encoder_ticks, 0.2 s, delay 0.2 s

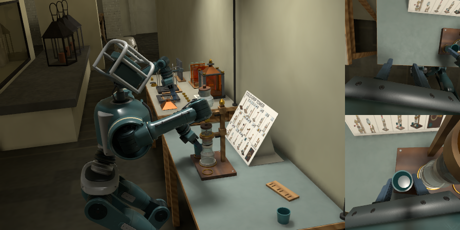R joints 107 -2 -112 112 61 -69 109, 396 94 82, 54 16 -82, 27 -96 -1, 50. L joints 133 91 -97 121 102 -108 23, 332 403 269, 25 -3 -97, -16 -99 -1, 52. Torso joints 252. Base. Camera 49 -1575 897, 12 93 -35, 99 -16 -7
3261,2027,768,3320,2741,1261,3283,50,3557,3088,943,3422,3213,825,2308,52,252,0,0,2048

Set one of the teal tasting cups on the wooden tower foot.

3248,2013,757,3310,2726,1257,3290,40,3557,3088,943,3422,3213,824,2308,52,252,0,0,2048
